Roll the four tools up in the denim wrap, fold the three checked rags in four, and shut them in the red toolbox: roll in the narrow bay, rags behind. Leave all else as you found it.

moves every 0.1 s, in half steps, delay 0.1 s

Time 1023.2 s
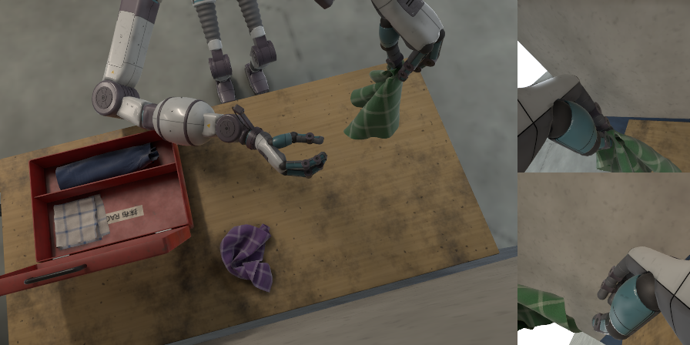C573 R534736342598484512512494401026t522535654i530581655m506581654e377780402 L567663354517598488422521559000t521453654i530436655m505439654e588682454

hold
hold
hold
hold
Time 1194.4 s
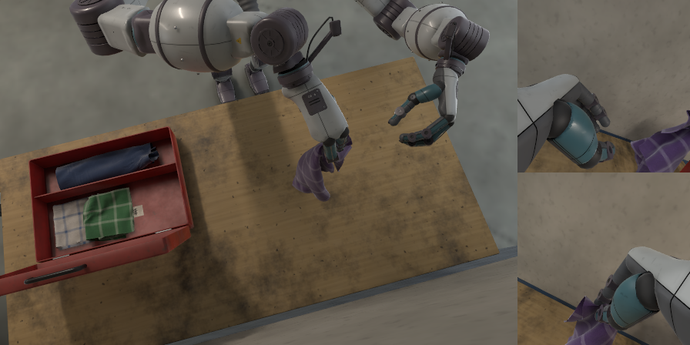C573 R537687326527595484530476408000t520546654i530563655m505563654e410680398 L582715346417539460457500590026t521465653i530419655m506419655e610776473

hold
hold
R499500497 L500500500
hold
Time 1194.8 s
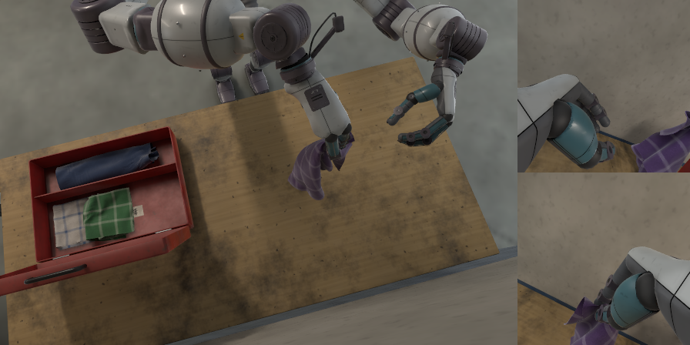C573 R538687327527595483529476408000t520546654i530563655m505563654e411679398 L581715345416537460457500590026t521465653i530419655m506419655e609777472

hold
hold
hold
hold
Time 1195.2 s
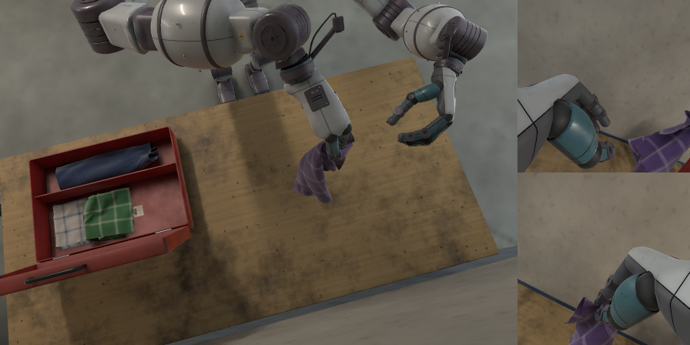C573 R538686327527595483529476408000t520546654i530563655m505563654e411679398 L581715346416537460457500590026t521465653i530419655m506419655e609777472

hold
hold
hold
hold
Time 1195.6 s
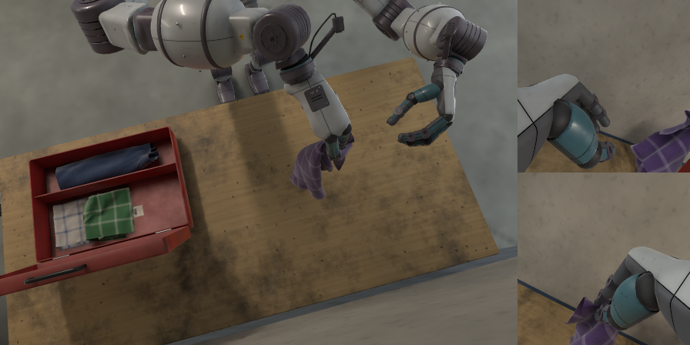C573 R538686327527595483529476408000t520546654i530563655m505563654e411679398 L581715345416537460457500590026t521465653i530419655m506419655e609777472

hold
hold
hold
hold
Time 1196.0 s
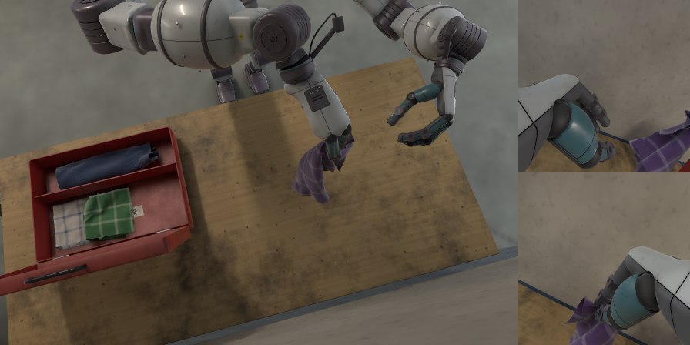C573 R538686327527595483529476408000t520546654i530563655m505563654e411679398 L581715345416537460457500590026t521465653i530419655m506419655e609777472

hold
hold
hold
hold
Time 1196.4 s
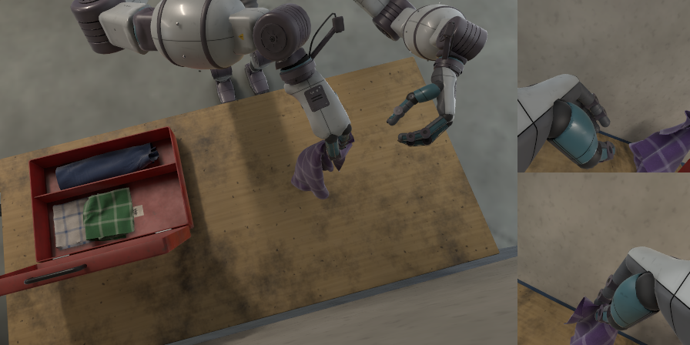C573 R538686327527595483529476408000t520546654i530563655m505563654e411679398 L581715345416537460457500590026t521465653i530419655m506419655e609777472

hold
hold
hold
hold
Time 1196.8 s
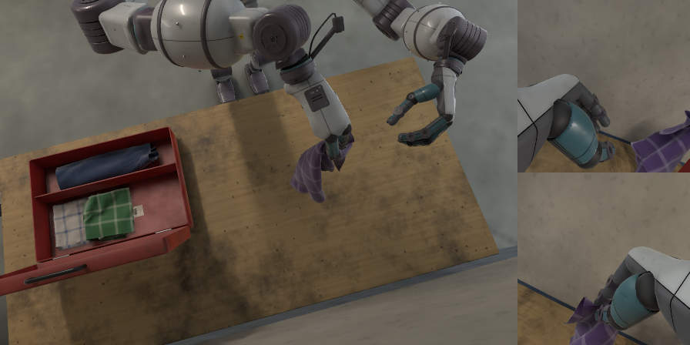C573 R538686327527595483529476408000t520546654i530563655m505563654e411679398 L581715345416537460457500590026t521465653i530419655m506419655e609777472

hold
hold
hold
hold
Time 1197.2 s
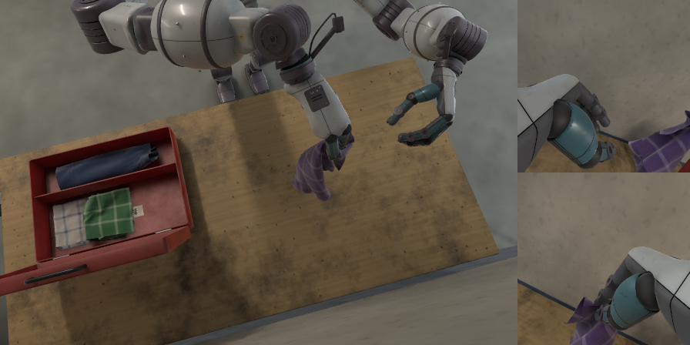C573 R538686327527595483529476408000t520546654i530563655m505563654e411679398 L581715345416537460457500590026t521465653i530419655m506419655e609777472

hold
hold
hold
hold
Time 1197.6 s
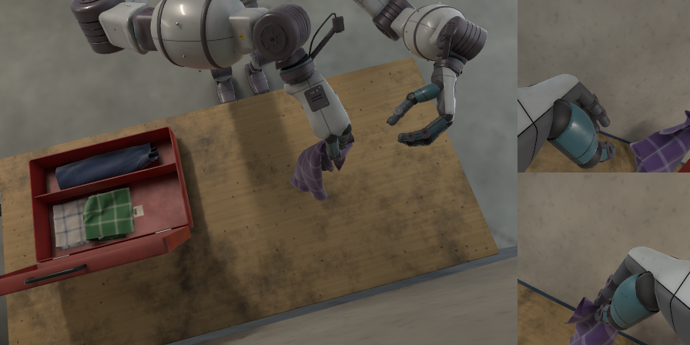C573 R538686327527595483529476408000t520546654i530563655m505563654e411679398 L581715345416537460457500590026t521465653i530419655m506419655e609777472

hold
hold
hold
hold
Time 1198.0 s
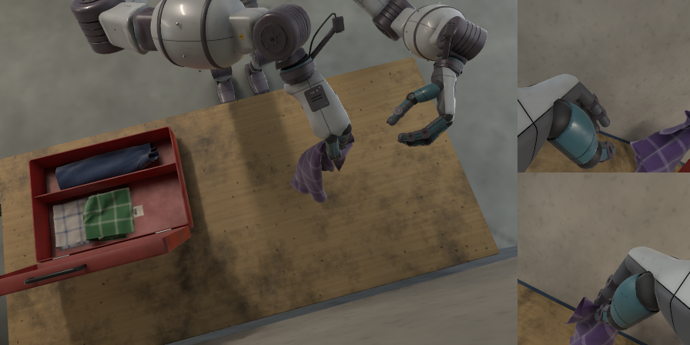C573 R538686327527595483529476408000t520546654i530563655m505563654e411679398 L581715345416537460457500590026t521465653i530419655m506419655e609777472

hold
hold
hold
hold
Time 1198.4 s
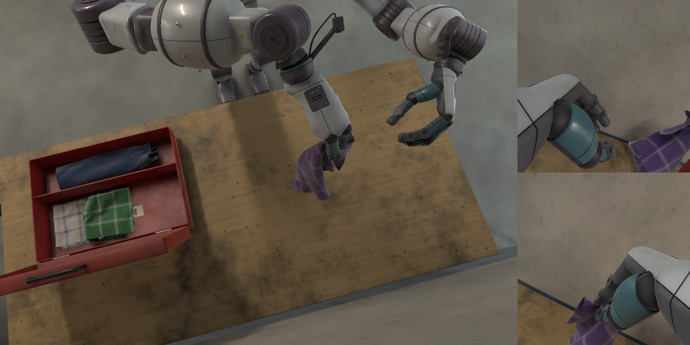C573 R538686327527595483529476408000t520546654i530563655m505563654e411679398 L581715345416537460457500590026t521465653i530419655m506419655e609777472

hold
hold
hold
hold
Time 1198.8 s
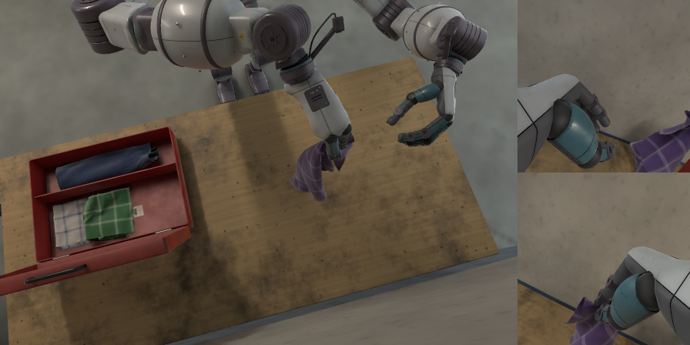C573 R538686327527595483529476408000t520546654i530563655m505563654e411679398 L581715345416537460457500590026t521465653i530419655m506419655e609777472

hold
L494498498497498501500
L487494498494496501500
L473488496491492503500
L463480494485486504500e492520504
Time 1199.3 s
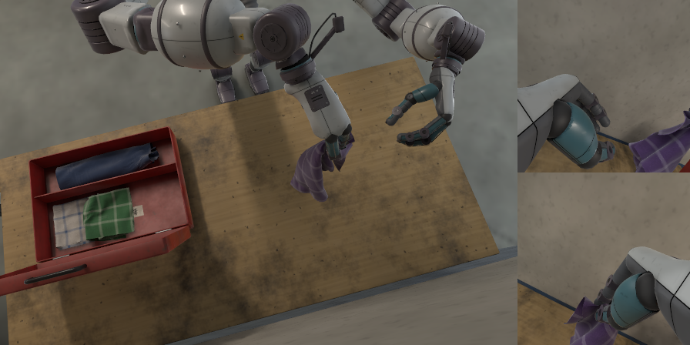C573 R538686327527595483529476408000t520546654i530563655m505563654e411679398 L580714345417537458456501590026t521465653i530419655m506419655e609778472

L450476492482482505500e486528500
L442472492479480505500
L440472492477480506500
L441472491475482507500
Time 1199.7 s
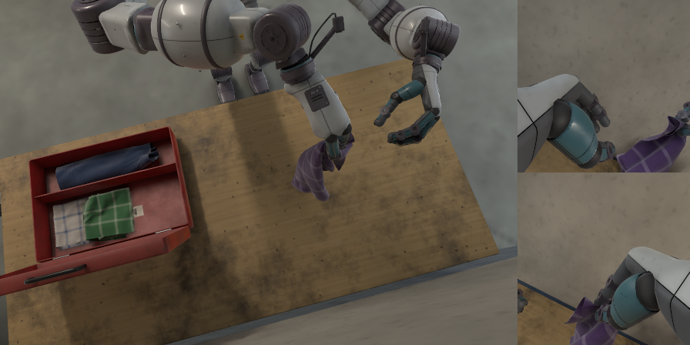C573 R538686327527595483529476408000t520546654i530563655m505563654e411679398 L571709343421529445446510583026t521465653i530419655m506419655e606783472

L442474489478482507500
L443476487479482505500
L449480486482484505500
L455486484487490505500
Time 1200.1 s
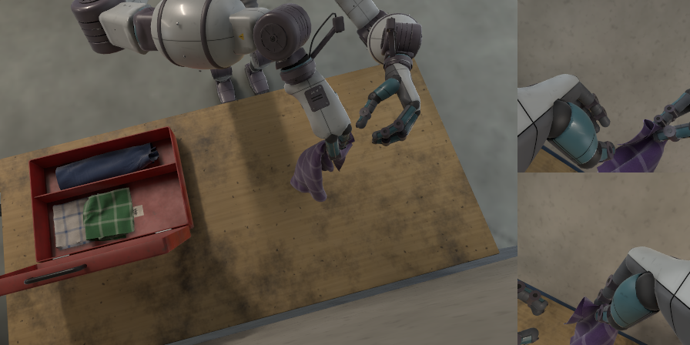C573 R538686327527595483529476408000t520546654i530563655m505563654e411679398 L560703340429516432435520573026t521465653i530419655m506419655e596791467

L466494479493494503500
L472500478
L475504476
L477504477499500502500
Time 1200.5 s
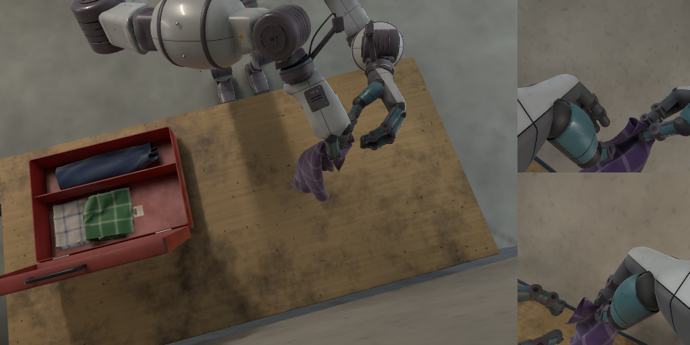C573 R538686327527595483529476408000t520546654i530563655m505563654e411679398 L551701336432511427430523568026t521465653i530419655m506419655e587794460

L480504476
L482502480
L487502486
L493500493e499496497
